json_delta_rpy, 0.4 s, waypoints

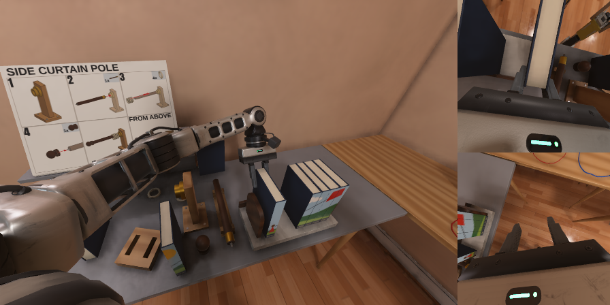R 343 -398 1104, 47 -17 -87, -34 -94 0, 54. L 488 91 966, -38 -31 -87, -64 77 0, 30. Base. Head 24 37. Camera 119 36 1359, 73 33 -60, 41 -91 0

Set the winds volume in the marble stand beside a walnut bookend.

{"right": {"position": {"x": -0.3, "y": 0.0, "z": 0.2}}, "left": {"position": {"x": 1.7, "y": 10.5, "z": -14.3}, "rotation": {"roll": 0.1, "pitch": 1.1, "yaw": -0.3}, "grip": 0.18}}
